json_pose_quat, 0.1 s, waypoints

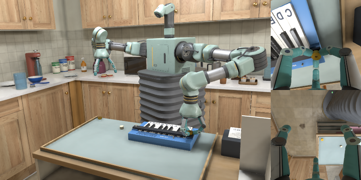R 375 -252 277, 0 0 -100, 0 100 0, 142, tips 0 -82 147, 71 41 147, -71 41 147. L 300 445 59, 0 0 -100, -68 74 0, 20, tips 0 18 131, 14 -9 131, -17 -9 131. Base. Camera 1024 1130 505, -53 -82 -23, -83 55 -4
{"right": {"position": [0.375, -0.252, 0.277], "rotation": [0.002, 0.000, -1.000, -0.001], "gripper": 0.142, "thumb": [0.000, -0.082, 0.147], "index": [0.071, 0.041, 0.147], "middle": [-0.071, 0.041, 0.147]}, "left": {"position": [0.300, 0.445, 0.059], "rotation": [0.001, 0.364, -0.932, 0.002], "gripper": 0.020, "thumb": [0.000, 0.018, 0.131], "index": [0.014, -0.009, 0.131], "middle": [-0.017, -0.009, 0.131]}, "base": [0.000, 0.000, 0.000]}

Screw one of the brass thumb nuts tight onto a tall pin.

{"right": {"position": [0.374, -0.251, 0.277], "rotation": [0.001, 0.000, -1.000, -0.001]}, "left": {"position": [0.299, 0.445, 0.060], "rotation": [0.001, -0.141, -0.990, 0.002], "gripper": 0.005, "thumb": [0.000, 0.009, 0.125], "index": [0.003, -0.001, 0.123], "middle": [-0.003, -0.002, 0.122]}}
